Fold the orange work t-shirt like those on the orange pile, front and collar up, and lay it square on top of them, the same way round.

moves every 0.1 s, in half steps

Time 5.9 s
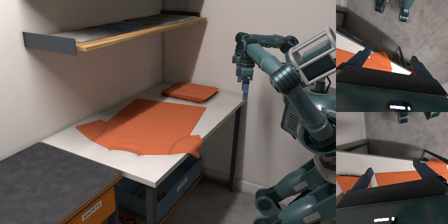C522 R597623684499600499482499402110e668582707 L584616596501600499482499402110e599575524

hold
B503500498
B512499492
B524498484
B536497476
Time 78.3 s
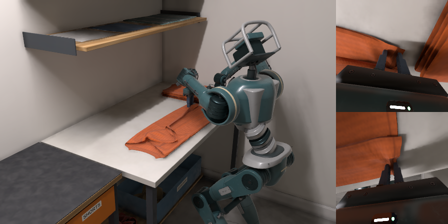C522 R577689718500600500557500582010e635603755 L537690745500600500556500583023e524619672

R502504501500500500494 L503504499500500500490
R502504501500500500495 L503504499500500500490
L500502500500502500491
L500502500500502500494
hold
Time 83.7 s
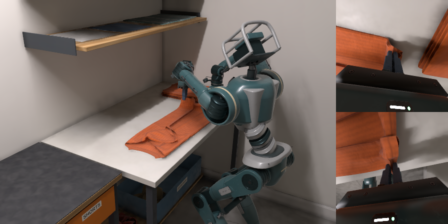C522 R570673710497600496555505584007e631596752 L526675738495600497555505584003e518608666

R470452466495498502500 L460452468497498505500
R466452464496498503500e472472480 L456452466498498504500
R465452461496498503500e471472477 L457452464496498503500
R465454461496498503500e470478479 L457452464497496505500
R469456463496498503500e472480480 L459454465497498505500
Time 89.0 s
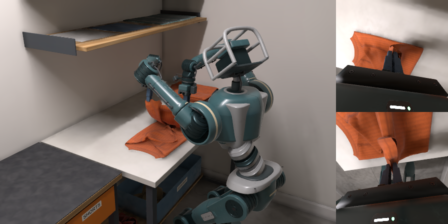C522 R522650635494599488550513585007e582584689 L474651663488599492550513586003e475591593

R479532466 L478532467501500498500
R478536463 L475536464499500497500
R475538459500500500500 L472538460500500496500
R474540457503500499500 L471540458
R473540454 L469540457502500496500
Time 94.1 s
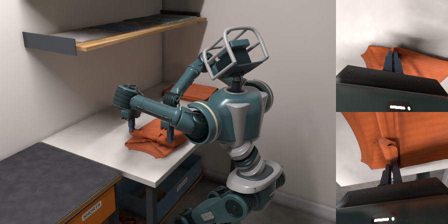C522 R503679603500600500551500586007e546594657 L454680632500600500551500586003e456605559

R491508487494500504500 L492508485495500502500
R487512481491500505500 L487512481494500504500
R486514478489500506500 L486516478494500504500e495514491
R487514476488500507500 L487516476494500504500e493522488
R486514478488500507500 L487516476493500506500e494516489
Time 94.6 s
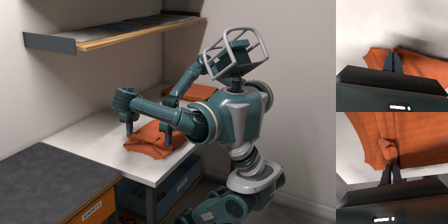C522 R500682598495599491550510586007e545597657 L451683627497600495551506586003e455608557

R487512481490500506500 L490512480493500506500
R490510484493500506500 L492510483
R495506491494500504500 L496506489497500501500
hold
hold
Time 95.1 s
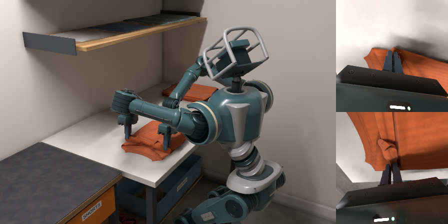C522 R498684595491598485550518585007e544599658 L449685623495599491551510586003e455609556

hold
hold
hold
L499502502
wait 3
R498500499500500500533 L500500500500500500537
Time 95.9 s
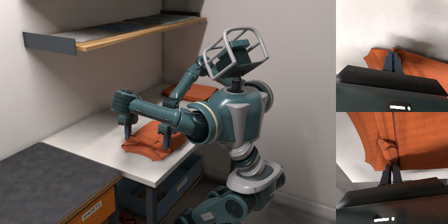C522 R498684595491598485550518585008e544599658 L449686623495599491551510586003e455609556

hold
hold
hold
hold
hold
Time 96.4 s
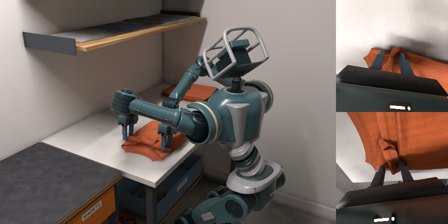C522 R497684595491598485550518585040e544599658 L449686623495599491551510586040e455609556

hold
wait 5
R498500495499500502500 L495500496497500501500
R494500489494500504500 L491500487494500504500
R491498482491500505500 L486496478491500505500
R487494481490500506500 L485494475490500506500
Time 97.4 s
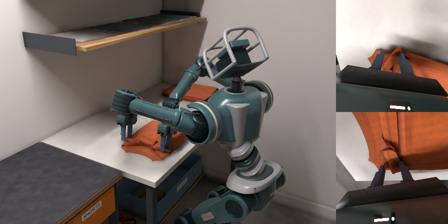C522 R496683592488597480550523584040e544600658 L447685620492599486550516585040e455609556

R486492478488500507500 L483490474488500507500e498506495
R486492478485500508500 L486486473488500507500e497508492
R485484475485500508500 L489474473488500507500
R483470474487500509500 L490458473488500507500
R487456481490500506500 L497448483490500506500
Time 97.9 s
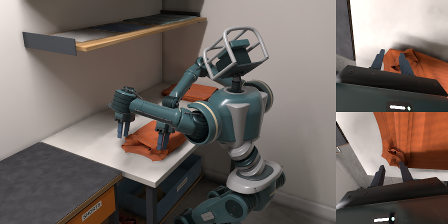C522 R492678585481593468547537580040e544601660 L444677613485596475549529582040e455608554

R493448492 L505448498497500501500
R504444511501500498500 L517448517
R515444529506500496500 L529450532504500497500
R523450544510500494500 L538454542506500496500
R529458551512500493500 L541464544506500496500
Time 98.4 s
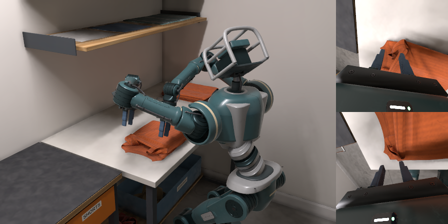C522 R494664591483594471548534581040e549594664 L449665619487597477549526583040e457602556

R529470556510500494500 L540474546504500497500
R530482554505500494500 L539484545502500496500
R526490552503500493500 L537492544500498496500e513486544
R525494549503498493500 L535494543500498496500e518480546
R527496550503498495500 L535494543500500496500e518484546
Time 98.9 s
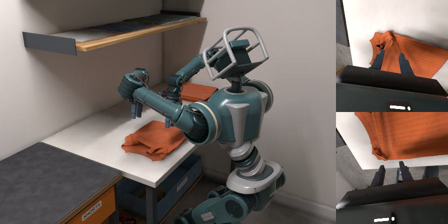C522 R503659607489597477549525583040e557591674 L461660632490597479549523584040e461598568

R527496550503500495500 L534496545500500496500e514492544
R525496549501500494500 L532498544500500496500
R524496549 L531498541500500496500
R523498546502500496500 L530498539
R522500542503500495500 L529498538502500496500
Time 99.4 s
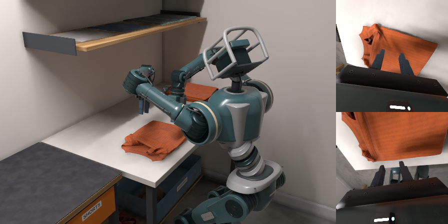C522 R509658620493597478550522584040e565591684 L469659644494597478550522584040e465597580

R520500538 L524500533
R516500536502500496500 L520500532499500497500
R512500526 L516500523
R506500511
L502500501
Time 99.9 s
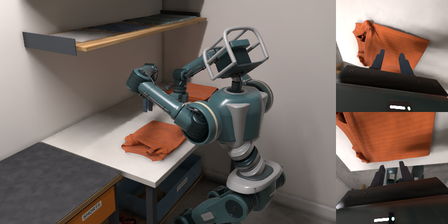C522 R512658627495598479551521584040e570592688 L473660650495597478550521584040e467598587

hold
hold
R506502511498498499496 L507502512501500498496
R513506524499498497500 L517504526
R517512534499500497500e522504519 L524508533499498497500
R520514538499500497500 L525512536499498497500
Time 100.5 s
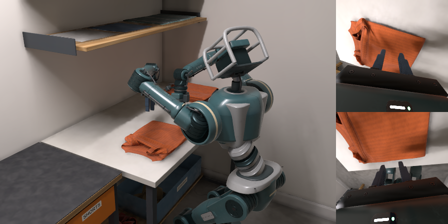C522 R514660631497598478550521584036e573593691 L477660654497598478550520584036e469599592

R521518541500498496500 L525518541500498496500
R522524543498498495500 L529522542498498495500
R522528543 L527526541498500495500
R522530542500498496500 L525530541500500496500
R520530538500498496500 L521532536500498496500
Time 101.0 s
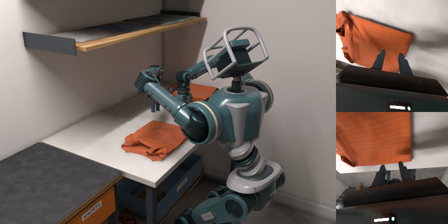C522 R520666643501597477550520584036e580598699 L484667666501597477550519584036e475605604

R519532535498500495500 L518532533500498496500
R517532530498500495500 L516534527500500496500
R515534525501498494500 L513536524500500496500
R510530520 L509534518
R508526515500500496500 L507528512499500497500
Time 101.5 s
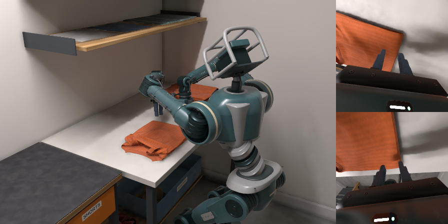C522 R524674650505597477550518585036e583604703 L488675672505597476550518585036e479612611

R506516507499500497500 L503516508
L501506503
R500500500
hold
hold
hold
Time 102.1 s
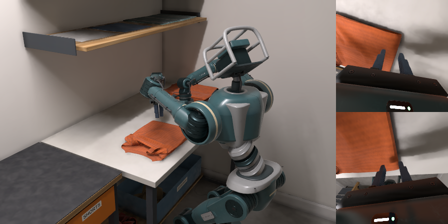C522 R525677652506597476550518585036e583605703 L488678674506597476550518585036e480614613

R500506500503500499500 L501506498503498499500
R503512499 L501514498504498497500
R504518497504500497500 L501520498504500497500
R503522499504500497500 L504524497505502498500
R501524498505500498500 L500526496505500498500
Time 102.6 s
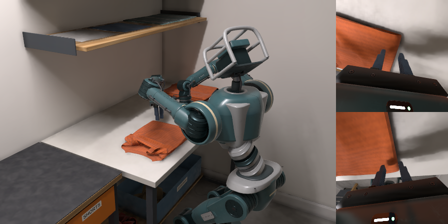C522 R525681652508597479550514585036e581606703 L489682673508598479550514585036e477615611

R501526498 L498526495504500497500
R499526497 L499526497
R499522497501500498500 L499524497
R499518497 L497520496
R499516497500500500500 L496516498
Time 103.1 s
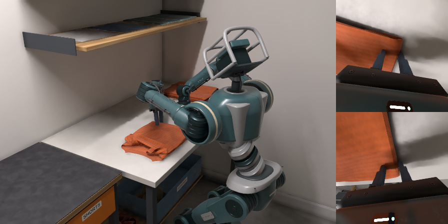C522 R525687651509598481550512585036e578608702 L488689672509598481551512585036e475618610

R498510499 L498510499
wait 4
R500504500 L500504500
L500506500
hold
R500504500
Re497496496
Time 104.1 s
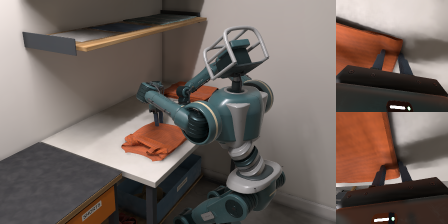C522 R525688651509598481550512585036e578608702 L488690672509598481551512585036e475619610

hold
hold
R500504500500500500490 L498504499500500500490
R500504500500500500490 L498506499500500500490
R501504503501500498490 L500506500500500500490
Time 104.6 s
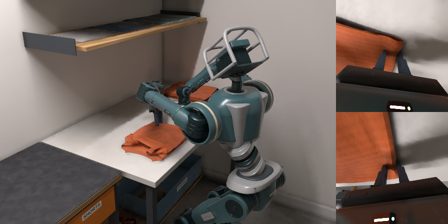C522 R525688650508598480550513585026e578608702 L488690672509598481551512585027e475619610

R501506503501500498490 L499506502500500500490
R502506501501500498490 L500506500500500500490
R502506501501500498491 L500506500501500498491
R502506501500500500493 L500506500501500498492
R502508501500500500495 L502508501500500500495
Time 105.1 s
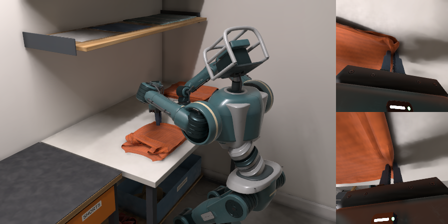C522 R525688651508598481550513585008e578608702 L488690672509598481550512586009e475619610

R502508501
hold
hold
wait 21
R502494501502500496500 L501490503508500493500e491486487
R500480500 L503474504517500488500e477478469
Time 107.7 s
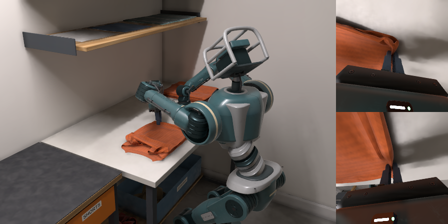C522 R525686651509598481551512585007e578607702 L488688672511598485550508586006e474617609

R501472498504498497500 L501466503521500488500
R504468502505498498500 L501464503521500488500
R503466504505498498500 L501464503522500486500
R502464505504496497500 L501464503522500486500
R504464506504496495500 L501462503525500485500
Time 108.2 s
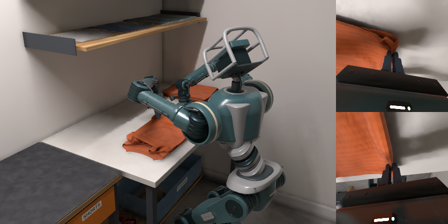C522 R526677652512598485548507587007e579602700 L489678673523597505550483585006e466613598

R506464507504496495500 L503462504525500485500
R504462506505494498500 L503462504527500486500
R505462509505494498500 L503462504527502484500
R506462510506494496500 L503462504527502484500
R506462510504494495500 L503464504528500482500
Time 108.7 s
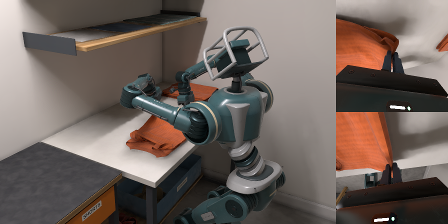C522 R527667654515598491544501590007e581597698 L489668674537588529546456577006e459614585

R506462510506492496500 L505462504528500482500
R508464511506492496500 L505462504528500482500
R510464511506490496500 L505464504528500482500
R510464516506486496500e511478490 L504466506529498481500
R510466516508484497500 L506466505531498481500
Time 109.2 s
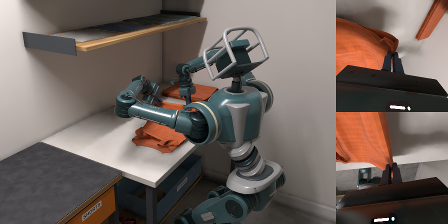C522 R529656657518598499535495594007e583592696 L491658675550570551535430562006e454620574

R512466517508484497500 L506464505530498483500
R513464519508484497500 L506464505530498483500
R514464522508482497500 L508464506531498481500
R514464522508480497500 L506464505531496481500
R513464524508480497500 L506464505530496483500
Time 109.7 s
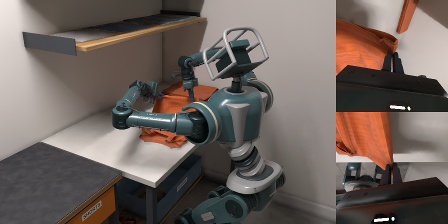C522 R533647663520598510518487597007e587588695 L493648677557544569521410539006e452629565

R514464527510478498500 L508464506530496483500
R514462527510478498500 L506462507530496483500
R512464526510478498500 L506462505529496485500
R510464525512478499500 L506464505529494485500
R512466526512478499500e526476488 L505466504529494485500
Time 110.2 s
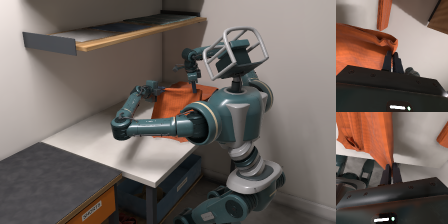C522 R536636670517596523498477597007e592585694 L495638679558514580506401513006e452640561

R511468527511478501500e530470483 L505466504528492487500
R509468528511478501500e530478488 L507468503527492489500
R509468528511478501500e530480488 L507468503527490489500
R509468528511478501500e533480487 L505468504525490490500
R509468528511478501500e534486494 L505468503522490491500
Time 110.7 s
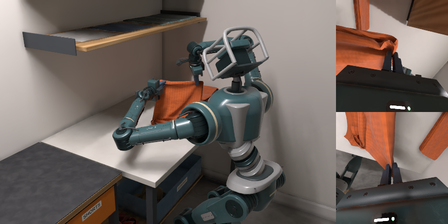C522 R539627678510593535478467592007e601579691 L496628680551488585496401489006e454652561

R508468530510478502500e532496502 L507468503521490492500
R507470532512478503500 L507470503518488495500
R508472530512478503500 L507472503512488497500
R506474525510480502500 L507474503510488498500
R504484515 L505484503507494499500
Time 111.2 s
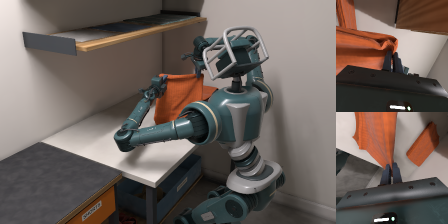C522 R540620685500590544463459583007e609579692 L498621681542476588495403476006e455654563

R502494505502496501500 L500494500503498499500
hold
hold
hold
hold
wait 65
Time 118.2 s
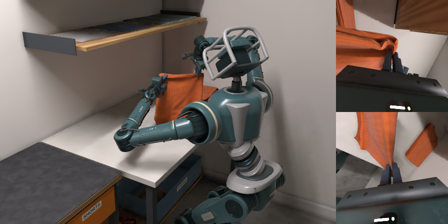C522 R541620686499589545462458582007e610579692 L498621681541475588495403475006e454654563

R501494507504496502500 L502492501503496499500
R503486517505490503500 L505484503504492500500
R503480521507486503500 L508480502504490500500
R503480521507486503500 L505480503504488500500
R503482521509484504500 L507480503504488500500
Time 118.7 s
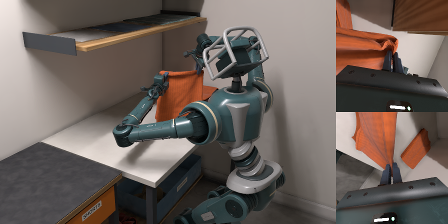C522 R541616690492587549456453577007e613580693 L500617681534472590497404472006e453648564

R502480523509484504500 L507480503504486500500
R501480525509484504500 L510478502504484500500
R501478527508484506500 L507478503504482502500
R500478529508482506500 L507478503504480502500
R500478529510482507500 L507478503504480502500
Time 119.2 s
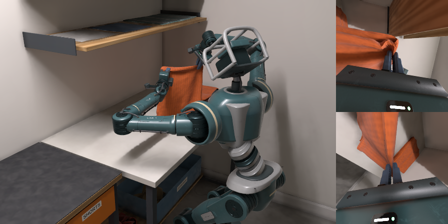C522 R541610697480582553448445565007e620584695 L502611682520470593502405469006e452635567

R499480530510482507500 L509478504502480501500
R499478530510484507500 L511478505501478503500
R497478530507484508500 L511478505503478504500e510458531
R497478530507482508500 L508478506503478504500
R496478531509482509500 L510478507501478503500
